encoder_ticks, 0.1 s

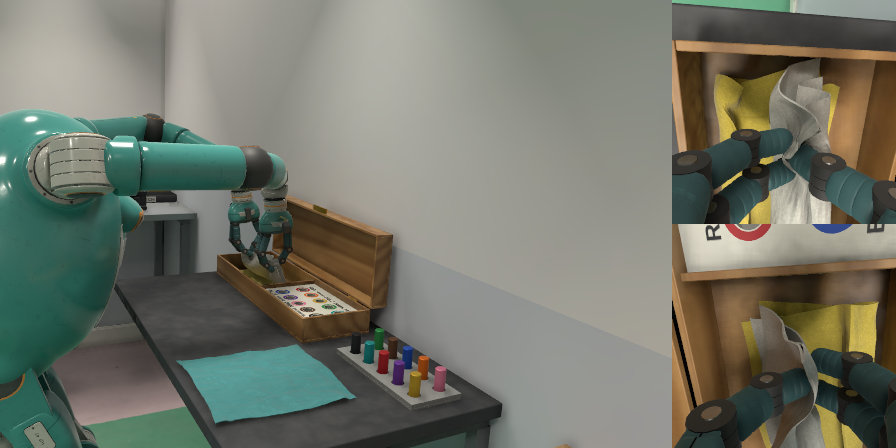R joints 103 21 -85 63 -91 77 64, 556 48 83, 11 1 -99, -99 1 -11, 0, tips 0 9 140, 12 25 146, -12 23 146. L joints 97 62 -89 97 -93 68 57, 534 210 80, 14 -1 -99, 99 0 14, 0, tips 0 12 142, 12 -3 142, -12 1 146. Torso joints 460. Base. Camera -88 -1377 508, 49 85 -19, 87 -48 6
3223,2282,1086,2762,1017,2918,2781,0,0,9,140,12,25,146,-12,23,146,3147,2758,1033,3152,995,2818,2692,0,0,12,142,12,-3,142,-12,1,146,460,0,0,2048

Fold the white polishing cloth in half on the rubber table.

3236,2288,1089,2763,1012,2917,2780,0,0,20,132,12,9,141,-12,5,140,3162,2763,1035,3154,986,2817,2696,0,0,-5,133,12,5,138,-12,19,135,460,0,0,2048
